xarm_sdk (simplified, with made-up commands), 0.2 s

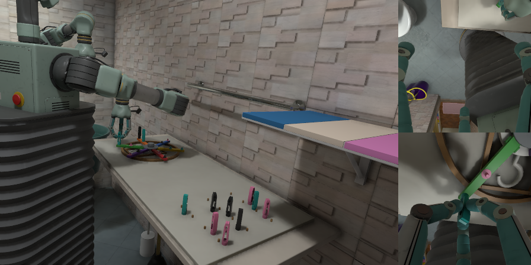R 364 -118 920, -1 3 -100, -83 -55 -1, 11, tips 0 -12 145, 10 5 146, -16 7 147. L 326 54 1166, 0 0 -100, 0 -100 0, 142, tips 0 82 147, 71 -41 147, -71 -41 147. Base. Camera -641 -867 1279, 91 33 -25, 36 -93 10
right.set_servo_cartesian([364.0, -117.7, 920.1, -179.7, 2.0, -56.3])
right.set_gripper_position(67)
right.move_thumb(0.0, -11.5, 144.7)
right.move_index(10.1, 5.4, 146.1)
right.move_middle(-16.5, 6.5, 146.9)
left.set_servo_cartesian([325.9, 54.3, 1165.6, -179.9, 0.1, 0.0])
left.set_gripper_position(850)
left.move_thumb(0.0, 82.0, 146.6)
left.move_index(71.1, -41.0, 146.5)
left.move_middle(-71.1, -41.1, 146.5)
base.move(0.0, 0.0, 0.0)

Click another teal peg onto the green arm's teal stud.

right.set_servo_cartesian([364.6, -118.8, 929.4, -179.8, 2.0, -56.4])
right.set_gripper_position(92)
right.move_thumb(0.0, -15.0, 144.7)
right.move_index(12.4, 7.0, 145.4)
right.move_middle(-18.4, 8.1, 146.2)
left.set_servo_cartesian([326.7, 54.2, 1165.6, -180.0, 0.1, 0.0])
